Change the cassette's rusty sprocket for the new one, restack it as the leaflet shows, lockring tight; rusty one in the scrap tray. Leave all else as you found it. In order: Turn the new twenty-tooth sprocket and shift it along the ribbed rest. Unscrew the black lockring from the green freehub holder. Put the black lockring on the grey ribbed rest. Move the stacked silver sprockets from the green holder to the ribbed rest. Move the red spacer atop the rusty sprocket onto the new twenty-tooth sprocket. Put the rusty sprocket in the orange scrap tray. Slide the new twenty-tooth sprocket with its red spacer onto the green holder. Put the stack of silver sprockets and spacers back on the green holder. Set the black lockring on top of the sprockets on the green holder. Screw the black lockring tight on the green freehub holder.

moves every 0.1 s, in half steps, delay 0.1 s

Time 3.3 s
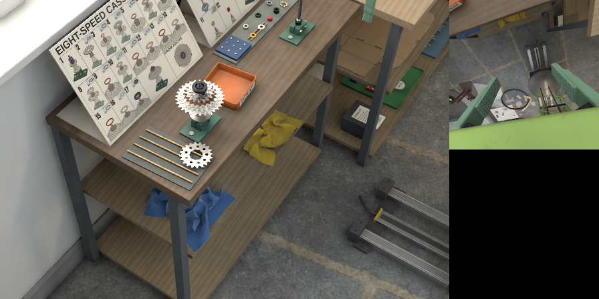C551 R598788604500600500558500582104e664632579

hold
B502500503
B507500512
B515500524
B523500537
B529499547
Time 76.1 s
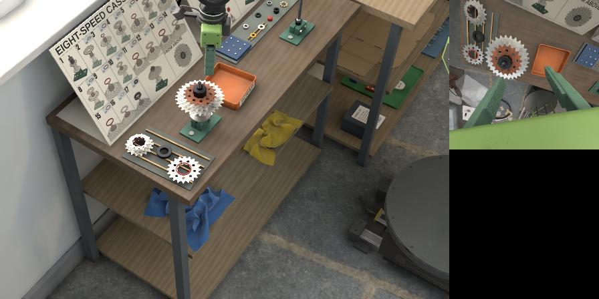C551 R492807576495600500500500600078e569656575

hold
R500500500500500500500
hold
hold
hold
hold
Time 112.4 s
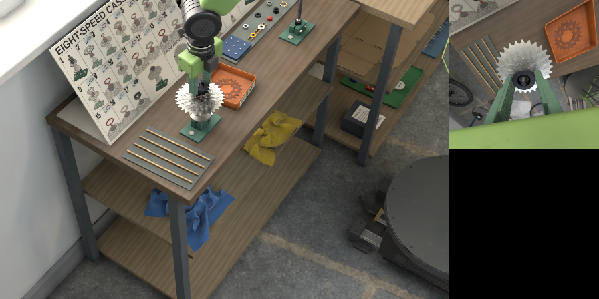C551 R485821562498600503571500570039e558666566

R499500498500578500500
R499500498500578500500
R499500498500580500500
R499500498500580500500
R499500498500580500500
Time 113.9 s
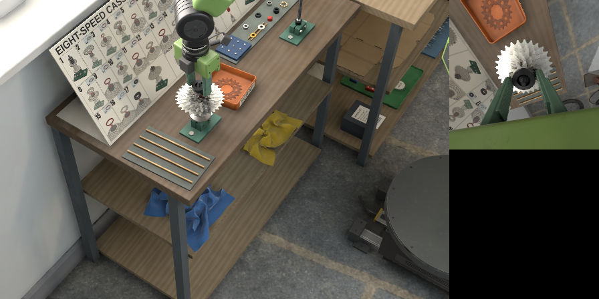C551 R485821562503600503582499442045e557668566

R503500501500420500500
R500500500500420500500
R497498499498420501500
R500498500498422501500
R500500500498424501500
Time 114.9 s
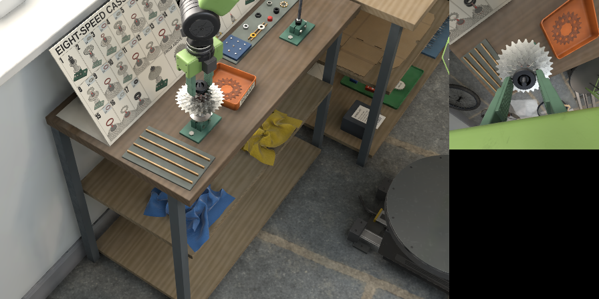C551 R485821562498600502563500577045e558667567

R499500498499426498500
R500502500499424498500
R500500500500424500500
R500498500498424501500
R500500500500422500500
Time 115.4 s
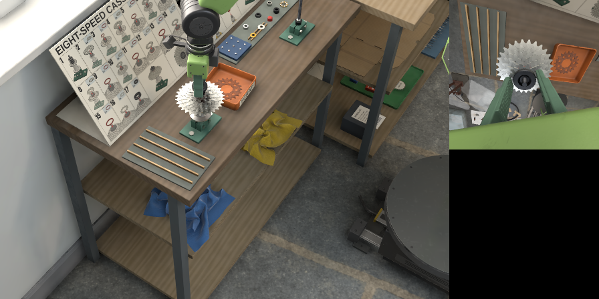C551 R485821562498600499496501600045e558667567

R500502500500422500500
R501500497500424500500
R500500500500424500500
R500500500500422500500
R500500500500422500500
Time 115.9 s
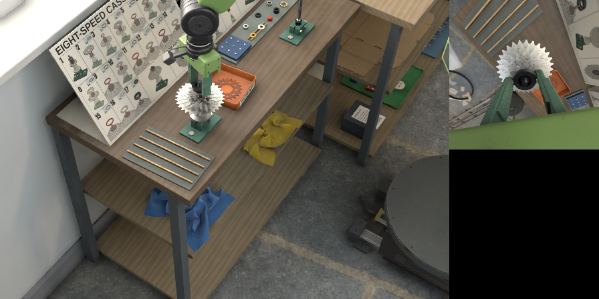C551 R485821562499600498429500570045e558667568

R500498500502422499500
R500500500502420499500
R500500500500420500500
R500500500500420500500
R500498500500420500500
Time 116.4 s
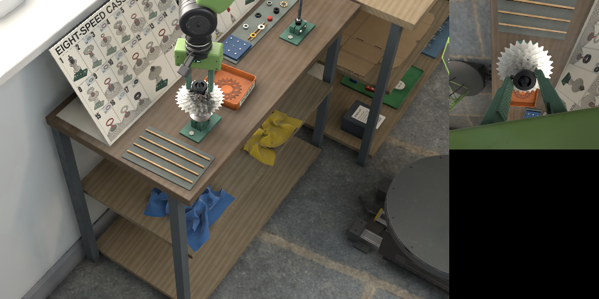C551 R486821562500600499400500501045e558667568

R500500500500420500500
R500500500500422500500
R500500500501422502500
R500500500501420502500
R500500500500420500500
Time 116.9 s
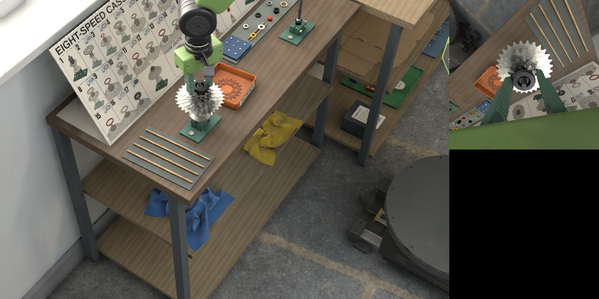C551 R486821562501600499427500432045e558667567

R498500501500420500500
R500500500501428502484
R500500500501458502500
R500500500
hold
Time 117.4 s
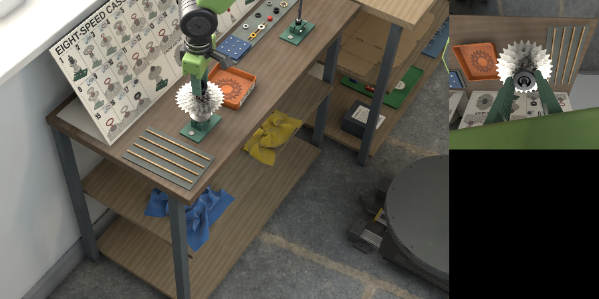C551 R486821562500600500468500405038e558667567

hold
hold
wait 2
R499500498500534500500
R499500498500568500500
R499500498500580500500
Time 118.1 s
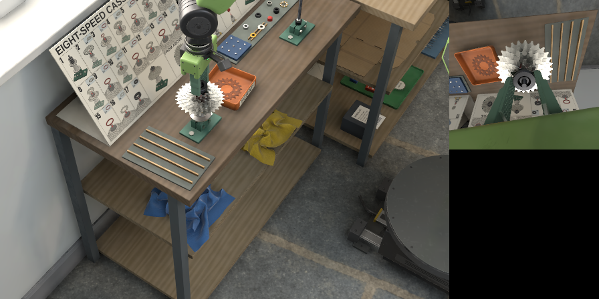C551 R486821562500600500452500412038e558667567

R499500498500582500500
R500500500500582500500
R500500500500582500500
R500500500500580500500
R500500500499580498500
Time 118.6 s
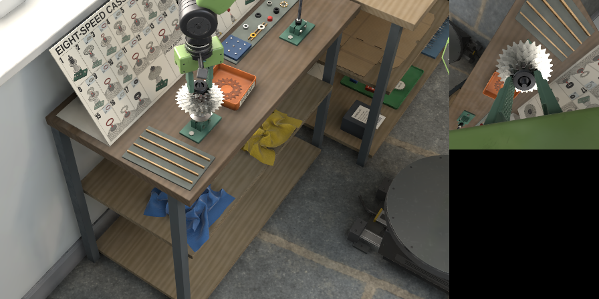C551 R485821562500600500404500471038e558667567

R500500500499580498500
R500500500500580500500
R500500500500580500500
R502500499499580498500
R502500499499580498500
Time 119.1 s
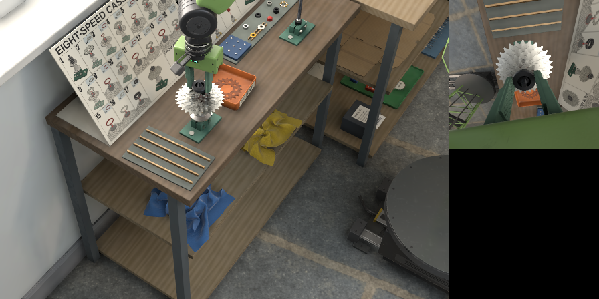C551 R485821562500600499415500552038e557667567

R502500499502580499500
R502500499501580497500
R502500499499580498500
R502500499500580500500
R502500499499580498500
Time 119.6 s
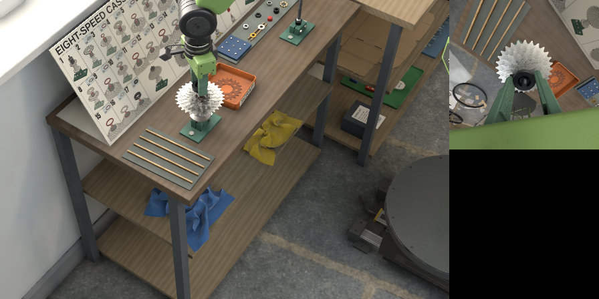C551 R485821562500600500468500595038e557667567

R502500499499580498500
R504500498500580500500
R504500498500580500500
R504500498499580498500
R503500497499580498500
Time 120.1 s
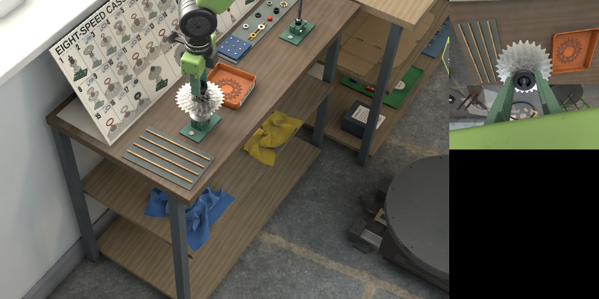C551 R485821563500600500550500587038e557667568

R503500497499578498500
R503500497499578498500
R503500497499580498500
R503500497499580498500
R501500497499580498500
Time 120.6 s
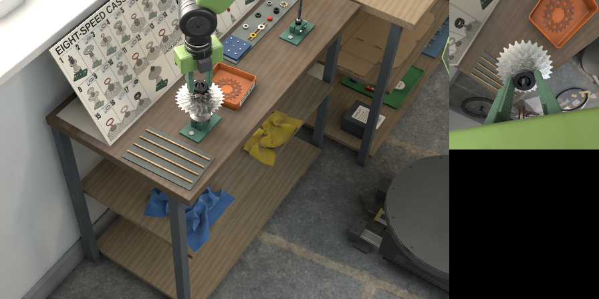C551 R485821563500600500596500529038e557667568

R501500497499580498500
R500500496500580500500
R500500496499580498500
R500500496499580498500
R500500496500580500500
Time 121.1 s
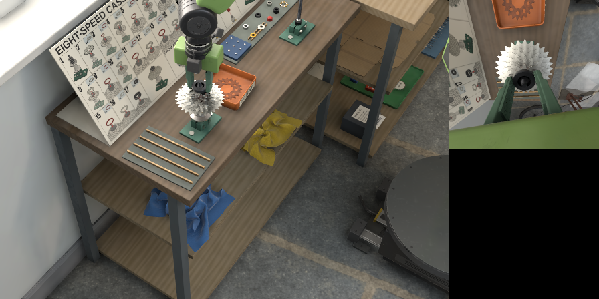C551 R486821563500600500589500454038e557667567

R500500496500570500510
R500500496499540498507
hold
hold
R498500501500490500500
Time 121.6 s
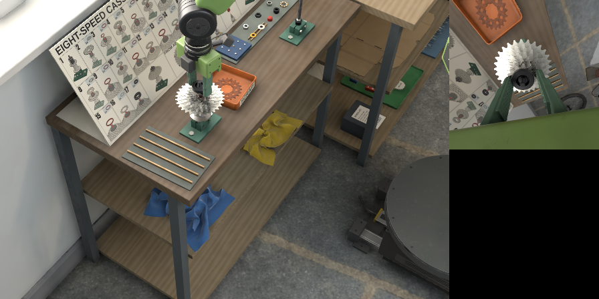C551 R486821562501600500569499428045e557667567

R498500501500458500500
R500500500498430501500
R502498499498422501500
R501498502500420500500
R500500500501420502500
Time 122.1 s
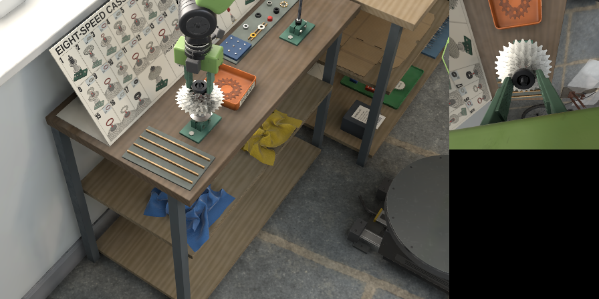C551 R486821562501600499596499471045e557667567

R500502500500420500500
R500500500500420500500
R498500501498420501500
R500498500498422501500
R500500500500422500500
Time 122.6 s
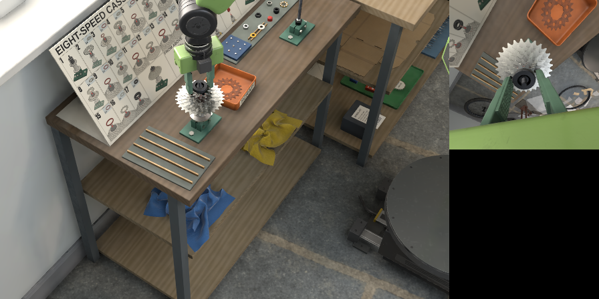C551 R485821562500600499585500553045e557667568

R500500500500420500500
R500500500500420500500
R500500500500420500500
R500500500500420500500
R500500500500420500500
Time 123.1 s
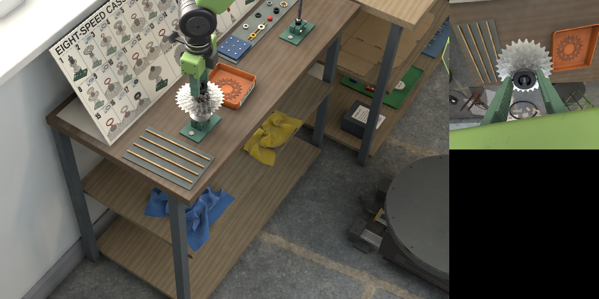C551 R485821562501600500524500597045e557667567

R500500500500420500500
R500500500498420501500
R500500500498422501500
R500500500500422500500
R499500498500420500500
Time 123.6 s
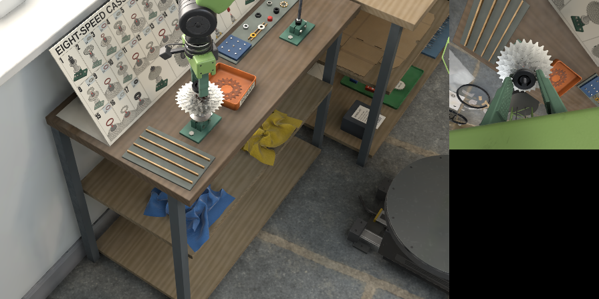C551 R485821562501600499450501587045e557667567

R500500500500420500500
R501500502501420502500
R500500500500420500500
R500498500500420500500
R500500500498420501500
